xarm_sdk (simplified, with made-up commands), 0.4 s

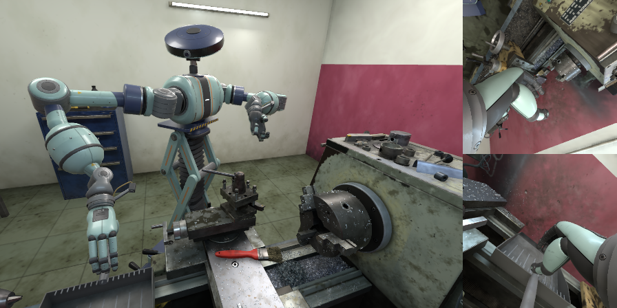R 258 -664 115, 25 -23 -94, 75 -56 34, 36, tips 15 22 124, 21 72 126, 4 72 125, -12 73 122. L 464 -134 369, 49 -83 27, -13 23 96, 35, tips 15 -22 124, 24 -72 125, 7 -72 125, -10 -40 66. Camera 687 -883 578, -40 83 -39, 90 44 3
right.set_servo_cartesian([258.3, -664.4, 114.6, 160.2, 2.1, 52.6])
right.set_gripper_position(315)
right.move_thumb(15.1, 21.6, 124.2)
right.move_index(20.9, 72.0, 125.6)
right.move_middle(4.1, 72.2, 125.3)
right.move_ring(-12.4, 73.1, 121.7)
left.set_servo_cartesian([463.7, -133.5, 369.4, 74.6, 0.2, 30.4])
left.set_gripper_position(312)
left.move_thumb(15.0, -21.7, 124.3)
left.move_index(23.7, -71.9, 125.3)
left.move_middle(6.5, -71.9, 125.2)
left.move_ring(-10.0, -40.3, 66.5)

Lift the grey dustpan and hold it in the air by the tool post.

right.set_servo_cartesian([249.2, -670.5, 92.5, 159.0, 3.1, 55.8])
right.set_gripper_position(317)
right.move_thumb(15.2, 21.5, 124.2)
right.move_index(20.9, 72.2, 125.6)
right.move_middle(4.1, 71.5, 125.3)
right.move_ring(-12.4, 73.4, 121.7)
left.set_servo_cartesian([463.6, -133.3, 369.5, 74.4, 0.2, 30.5])
left.move_thumb(15.1, -21.2, 124.4)
left.move_index(23.8, -71.9, 124.6)
left.move_middle(6.6, -71.4, 125.3)
left.move_ring(-10.0, -40.2, 66.8)
